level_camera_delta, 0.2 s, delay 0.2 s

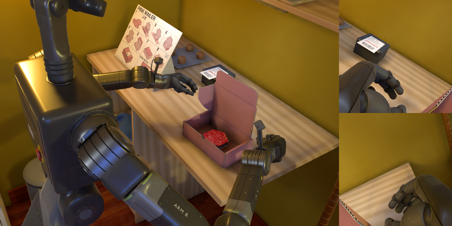R 349 758 925, -12 44 89, 99 0 13, 16, tips 15 31 124, 21 62 126, 4 62 126, -12 63 121, -28 64 109. L 120 761 1218, 84 44 -33, -37 0 -93, 16, tips 15 -32 125, 24 -62 125, 7 -62 125, -10 -40 66, -21 -39 60. Base. Camera 1797, 2 58 81, 100 -4 0

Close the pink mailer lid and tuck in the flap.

R524501508499477500500t500500500i500500500m500500500l500500500 L515500518500523500499i500500500m500500500r500500500l500500500 B500500500
